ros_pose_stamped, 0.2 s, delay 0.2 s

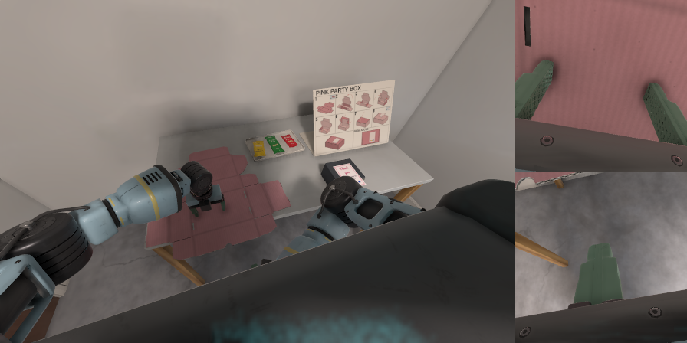R 268 -61 777, 70 0 -71, 1 -100 0, 0. L 508 45 796, 4 0 -100, -4 -100 0, 90. Base. Head -17 49. Camera 121 -23 1414, 63 -19 -75, -30 -96 0
right_pose: {position: {x: 0.2681, y: -0.0609, z: 0.7768}, orientation: {x: -0.926, y: -0.003, z: -0.378, w: 0.000}}
right_gripper: {position: 0.0000}
left_pose: {position: {x: 0.5076, y: 0.0445, z: 0.7957}, orientation: {x: 1.000, y: -0.019, z: 0.020, w: 0.000}}
left_gripper: {position: 0.0900}
base: {forward: 0.0000, left: 0.0000, turn_left: 0.000}
head: {pan: -0.300, tilt: 0.851}

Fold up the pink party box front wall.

right_pose: {position: {x: 0.2673, y: -0.0606, z: 0.7759}, orientation: {x: -0.926, y: -0.003, z: -0.377, w: 0.000}}
right_gripper: {position: 0.0002}
left_pose: {position: {x: 0.4951, y: 0.0437, z: 0.7823}, orientation: {x: 1.000, y: -0.019, z: 0.019, w: 0.000}}
head: {pan: -0.298, tilt: 0.850}
